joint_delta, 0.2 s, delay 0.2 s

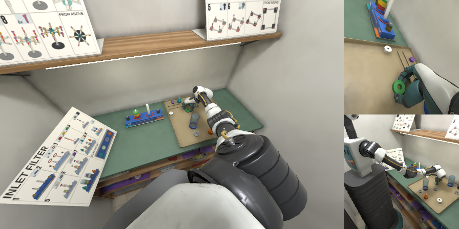R joints 27 41 48 67 -61 -58, 474 -547 19, 0 0 -100, 93 37 0, 35, tips 15 21 124, 24 71 125, 6 71 125, -10 40 66, -21 39 59. Torso joints 442. Base. Head -38 50. Camera 53 -54 720, 50 -39 -77, -62 -79 0

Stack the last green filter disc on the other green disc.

R448527628494478604484t501506499i500498500m500497499r500500495l501500496 B500500500
